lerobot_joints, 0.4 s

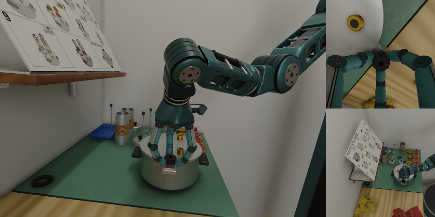R joints -28 47 52 -39 -112 -77, 557 185 126, 0 0 -100, -8 100 0, 29, tips 0 -23 152, 20 12 152, -19 11 151. Torso joints 726. Base. Camera 576 568 341, 2 -97 -22, -100 -4 7
{"j1.pos": -28.4, "j2.pos": 46.7, "j3.pos": 52.1, "j4.pos": -39.4, "j5.pos": -112.0, "j6.pos": -76.9, "grip.pos": 19, "thumb_x.pos": 0.0, "thumb_y.pos": -22.7, "thumb_z.pos": 152.0, "index_x.pos": 20.0, "index_y.pos": 11.5, "index_z.pos": 152.3, "middle_x.pos": -19.1, "middle_y.pos": 11.0, "middle_z.pos": 151.5, "t1.pos": 726.2, "forward.pos": 0.0, "left.pos": 0.0, "turn_left.pos": 0.0}

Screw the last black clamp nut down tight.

{"j1.pos": -29.0, "j2.pos": 37.6, "j3.pos": 70.2, "j4.pos": -39.5, "j5.pos": -97.4, "j6.pos": -108.9, "grip.pos": 24, "thumb_x.pos": 0.0, "thumb_y.pos": -26.3, "thumb_z.pos": 151.1, "index_x.pos": 23.2, "index_y.pos": 13.7, "index_z.pos": 151.3, "middle_x.pos": -22.4, "middle_y.pos": 13.2, "middle_z.pos": 151.4, "t1.pos": 726.2, "forward.pos": 0.0, "left.pos": 0.0, "turn_left.pos": 0.0}
